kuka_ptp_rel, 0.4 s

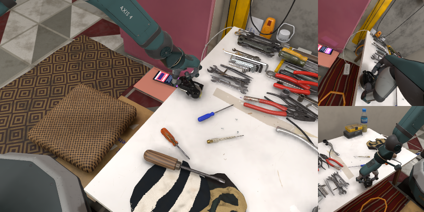R joints 23 60 86 -3 0, 671 -243 425, 0 0 -100, 92 -39 0, 21, tips 16 22 106, 17 72 108, 6 43 74. Torso joints 286. Camera 80 -556 1086, 53 37 -76, 58 -82 0

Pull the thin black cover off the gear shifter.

PTP_REL {A1 0.00, A2 -0.29, A3 0.13, A4 0.16, A5 0.00}
GRIP(22.3)
